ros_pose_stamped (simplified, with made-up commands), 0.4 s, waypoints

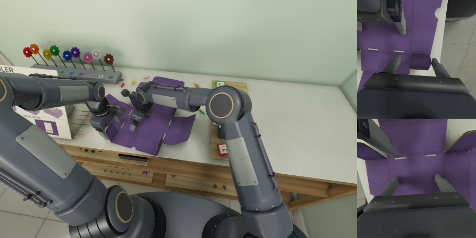R 465 286 778, 5 39 -92, 99 -13 0, 100. L 379 368 809, 0 0 -100, -99 13 0, 85. Base. Camera 43 13 1403, 59 10 -80, 17 -98 0
right_pose: {position: {x: 0.4649, y: 0.2860, z: 0.7775}, orientation: {x: -0.735, y: -0.648, z: -0.149, w: 0.131}}
right_gripper: {position: 0.0998}
left_pose: {position: {x: 0.3794, y: 0.3681, z: 0.8085}, orientation: {x: -0.661, y: 0.751, z: 0.002, w: 0.001}}
left_gripper: {position: 0.0846}
base: {forward: 0.0000, left: 0.0000, turn_left: 0.000}

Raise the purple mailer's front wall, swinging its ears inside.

right_pose: {position: {x: 0.4647, y: 0.2846, z: 0.7642}, orientation: {x: -0.736, y: -0.649, z: -0.144, w: 0.127}}
left_pose: {position: {x: 0.3918, y: 0.3671, z: 0.8164}, orientation: {x: -0.661, y: 0.751, z: 0.002, w: 0.001}}
base: {forward: -0.0001, left: 0.0001, turn_left: 0.000}
